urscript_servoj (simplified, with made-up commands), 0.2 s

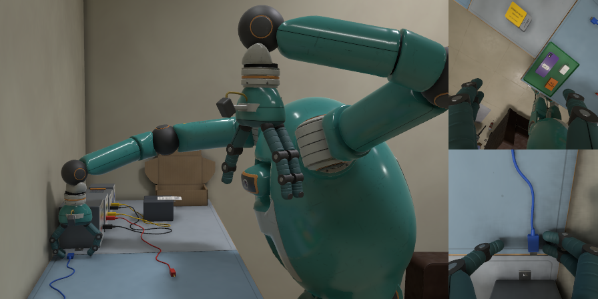R joints 95 45 -83 57 92 -74 31, 628 -220 772, 0 -1 -100, 100 2 0, 59, tips 0 -38 137, 12 37 138, -12 38 138. L joints 97 136 -59 120 -59 100 -46, 265 471 1092, 0 0 -100, 50 -87 0, 126, tips 0 75 145, 12 -74 147, -12 -74 147. Torso joints 427. Base. Camera 447 1248 1224, -16 -98 -10, -99 16 1
right: servoj([1.6566, 0.7847, -1.4467, 0.9934, 1.6130, -1.2992, 0.5429])
right: rq_move(136)
right: set_thumb([0.000, -0.038, 0.137])
right: set_index([0.012, 0.037, 0.138])
right: set_middle([-0.012, 0.038, 0.138])
left: servoj([1.6982, 2.3654, -1.0376, 2.0926, -1.0226, 1.7446, -0.7970])
left: rq_move(0)
left: set_thumb([0.000, 0.075, 0.145])
left: set_index([0.012, -0.074, 0.147])
left: set_middle([-0.012, -0.074, 0.147])
set_torso([0.427])
set_base([0.000, 0.000, 0.0000])

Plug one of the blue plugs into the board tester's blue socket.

right: servoj([1.6487, 0.7784, -1.4464, 0.9857, 1.6081, -1.2913, 0.5404])
right: rq_move(135)
right: set_thumb([0.000, -0.039, 0.137])
right: set_index([0.012, 0.038, 0.139])
set_base([0.000, 0.000, 0.0002])
